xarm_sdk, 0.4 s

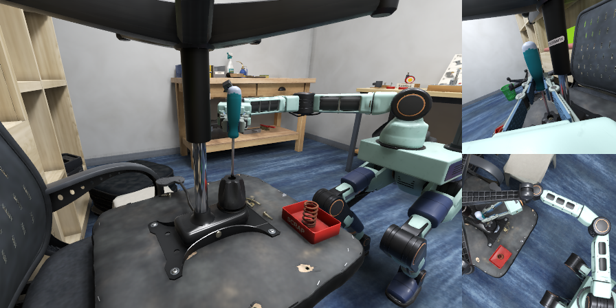R 703 -44 784, 49 87 -1, 87 -49 2, 21. Base. Camera 942 390 886, -45 -83 -33, -88 47 0
arm.set_servo_cartesian([703.2, -44.3, 783.6, 114.4, -88.8, 126.0])
arm.set_gripper_position(131)
base.move(0.0, 0.0, 0.0)

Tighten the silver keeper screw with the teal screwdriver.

arm.set_servo_cartesian([703.5, -46.9, 776.0, 107.2, -89.0, 133.5])
arm.set_gripper_position(0)
base.move(-0.1, 0.0, 0.0)
